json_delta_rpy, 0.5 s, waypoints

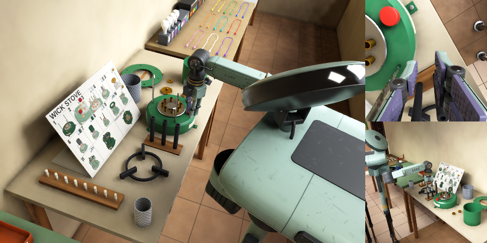R 567 -291 164, 0 -1 -100, -97 26 -1, 22. Base. Camera 93 538 959, 39 -63 -67, -80 -60 10

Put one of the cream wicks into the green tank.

{"arm": {"position": {"x": -22.7, "y": 120.5, "z": 24.0}, "rotation": {"roll": 0.5, "pitch": 0.3, "yaw": 15.3}}, "base": {"forward": -0.1, "left": -0.1, "turn_left": 0.0}}
